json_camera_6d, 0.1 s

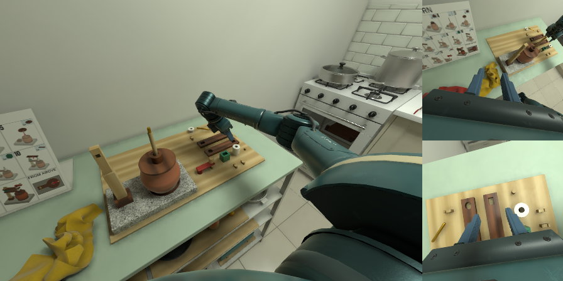R 69 -26 732, 41 51 76, 56 52 -65, 54. L -433 52 144, 4 12 99, 100 2 -4, 36. Base. Head -32 39. Camera 519, 0 -78 -63
{"right": {"position": [0.069, -0.026, 0.732], "rotation": [0.719, -0.691, 0.071, 0.560, 0.515, -0.649], "gripper": 0.054}, "left": {"position": [-0.433, 0.052, 0.144], "rotation": [0.028, -0.992, 0.123, 0.999, 0.024, -0.039], "gripper": 0.036}, "base": [0.000, 0.000, 0.000], "head": [-0.564, 0.676]}

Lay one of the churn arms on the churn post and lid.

{"right": {"position": [0.069, -0.024, 0.736], "rotation": [0.728, -0.683, 0.063, 0.545, 0.520, -0.657], "gripper": 0.054}, "left": {"position": [-0.433, 0.052, 0.141], "rotation": [0.041, -0.993, 0.115, 0.999, 0.036, -0.040], "gripper": 0.036}, "base": [0.000, 0.000, 0.000], "head": [-0.564, 0.676]}
